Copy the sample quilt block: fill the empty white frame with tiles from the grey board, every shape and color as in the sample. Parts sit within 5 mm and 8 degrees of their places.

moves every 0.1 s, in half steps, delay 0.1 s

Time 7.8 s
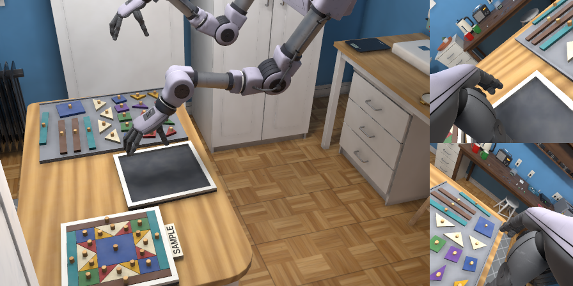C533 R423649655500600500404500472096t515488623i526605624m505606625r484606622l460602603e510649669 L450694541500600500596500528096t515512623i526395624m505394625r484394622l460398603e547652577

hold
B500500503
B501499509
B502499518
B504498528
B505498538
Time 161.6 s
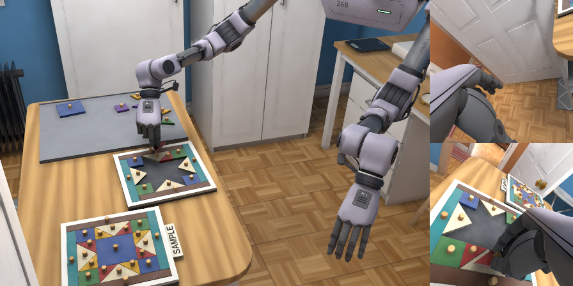C533 R455701552501600499502499400004t516537625i521559626m505553625r489540562l473539556e513642626 L579694446500600500554500584096t515512623i526395624m505394625r484394622l460398603e628652538

R509506384501504502500
R508508391
R509506404500504500500
R506504427
R505506447
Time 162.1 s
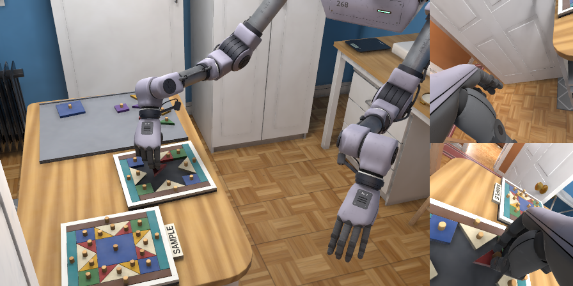C533 R458703525502600499499499400004t516537625i521559626m505553624r489540562l473539556e517643599 L579694446500600500554500584096t515512623i526395624m505394625r484394622l460398603e628652538

R501520473
R500532491t500504499m500500501
R503526501
hold
hold
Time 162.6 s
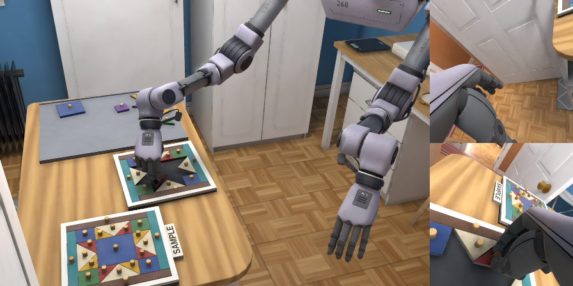C533 R458707522501600499499499400004t515537625i521559626m505553625r489540562l473539556e518642594 L579694446500600500554500584096t515512623i526395624m505394625r484394622l460398603e628652538

R498500501
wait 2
R497500499498494501500
R496502500499490503500
R496506500499492503500
R500512500500496500500
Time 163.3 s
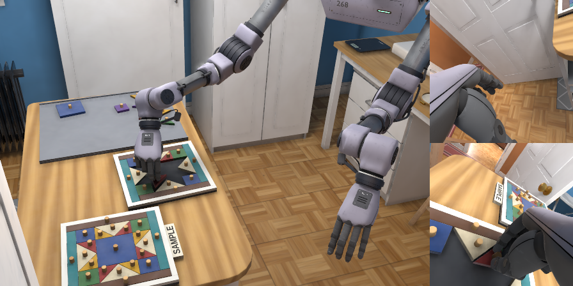C533 R457708522500600499503499400004t515537625i521559626m505553625r489540562l473539556e517641593 L579694446500600500554500584096t515512623i526395624m505394625r484394622l460398603e628652538

R502514499
R499512498
R499508492
R499504487
R499502487
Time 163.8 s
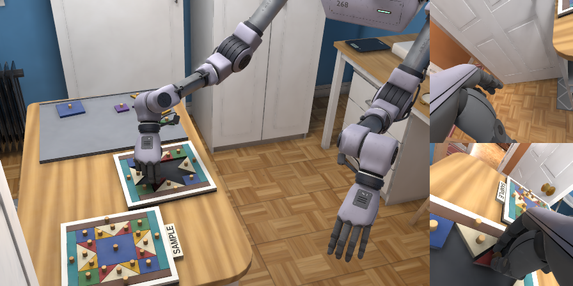C533 R457711521500600499504499400004t515537625i521559626m505553625r489540562l473539556e516639589 L579694446500600500554500584096t515512623i526395624m505394625r484394622l460398603e628652538

R498500490
R498502495
R499502498
hold
hold
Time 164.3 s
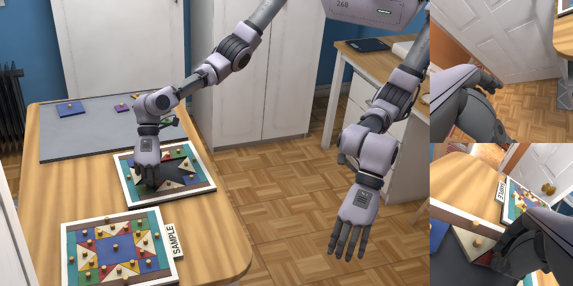C533 R457711519500600499504499400004t515536625i521559626m505553625r489540562l473539556e516638588 L579694446500600500554500584096t515512623i526395624m505394625r484394622l460398603e628652538

Rt500502499i500498499
R499500498500498500500t500499500i500499500
Ri500501500m500501500
hold
Rt500499500i500502500m500502500
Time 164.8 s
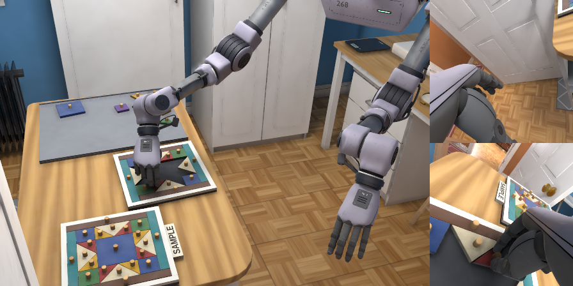C533 R457711519500600499505499400006t515535625i521559626m505553625r489540562l473539556e515637587 L579694446500600500554500584096t515512623i526395624m505394625r484394622l460398603e628652538

Rm500502500
Rt500495500i500505500m500505500
R500498500t500493500i501507500m500510500r500500502l500499502
R501492502m500510500r500500503l500499503
R501486502500502500500i500502500m500506500r500500503
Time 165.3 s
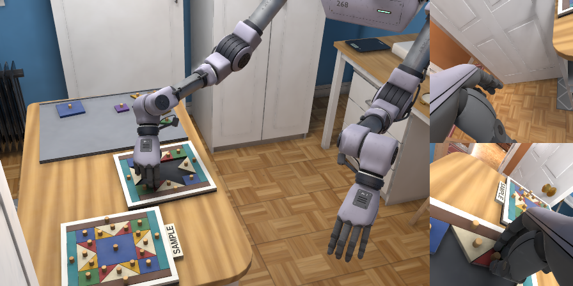C533 R457711519500600499505499400017t515530625i522565626m505560625r489540562l473538556e515637587 L579694446500600500554500584096t515512623i526395624m505394625r484394622l460398603e628652538

R500476500i500499500r500500502
R499472503l500500501
R497476519
R498488540r500500501
R498494564500498500500
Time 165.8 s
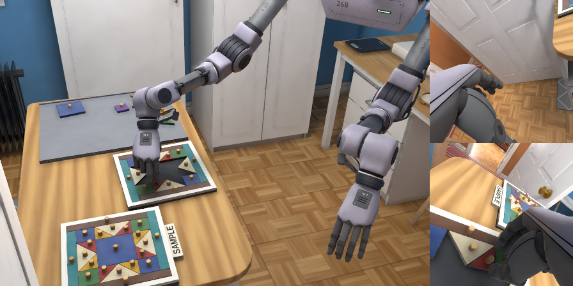C533 R456705522500600499504499400023t515527625i522566626m505566625r489540565l473538559e516641595 L579694446500600500554500584096t515512623i526395624m505394625r484394622l460398603e628652538

R498494582
R495492601500498500500
R497492611500496500500
R497492615
R495494616
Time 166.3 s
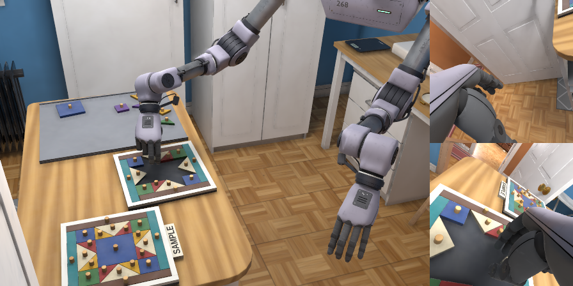C533 R456703545499600499506499400023t515527625i522566626m505566625r489540566l473538559e514643622 L579694446500600500554500584096t515512623i526395624m505394625r484394622l460398603e628652538

R495496616501498497500
R496498614501496497500
R494498613
R495500614500498500500
R495502616500498500500
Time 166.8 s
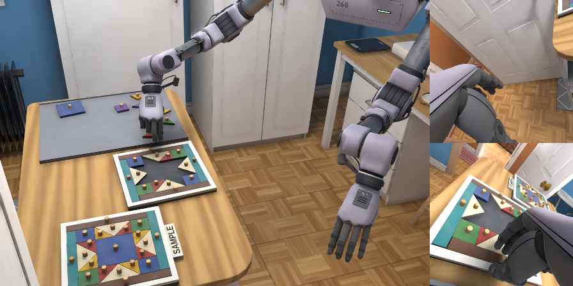C533 R454702571500600499508499400023t515527625i522566626m505566625r489540566l473538559e510634645 L579694446500600500554500584096t515512623i526395624m505394625r484394622l460398603e628652538

R495504616
R495506614499496498500
R495508616
R497510615502496499500
R496510614
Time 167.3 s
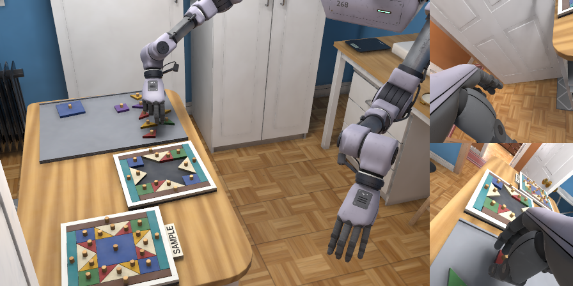C533 R453704604500600499511499401023t515527625i522566626m505566625r489540566l473538559e504610666 L579694446500600500554500584096t515512623i526395624m505394625r484394622l460398603e628652538

R497510605
R498510593499498498500
R498508573
R500506553
R500504529
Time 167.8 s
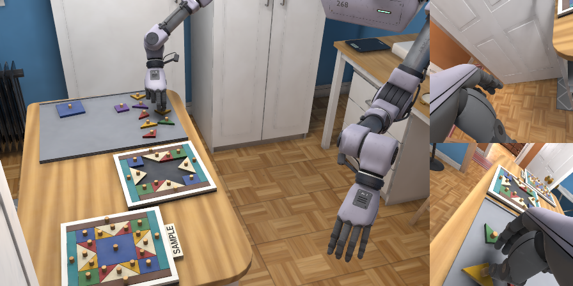C533 R452706627500600499513499401023t515527625i522566626m505566625r489540566l473538559e503604668 L579694446500600500554500584096t515512623i526395624m505394625r484394622l460398603e628652538

R500502511
hold
hold
R500514500503498501500t500504500i500497500m500498500
R500526500t500507500i499494500m500495500
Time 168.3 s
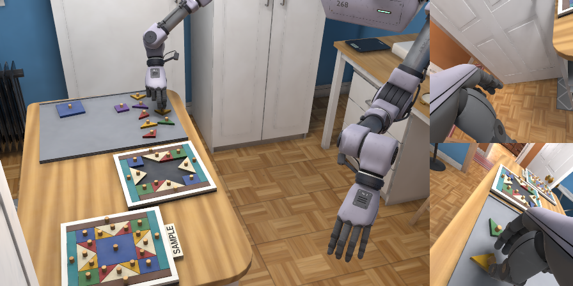C533 R451706630500600500513500401023t515527625i522566626m505566625r489540566l473538559e503604668 L579694446500600500554500584096t515512623i526395624m505394625r484394622l460398603e628652538

R502528499i499494500m500495500
R501518497t500506500i499494500m500495500
Rt500506500i499494500m500495500
R500502500t500506500i499493500m500495500
Rt500502499i499493499m500494499
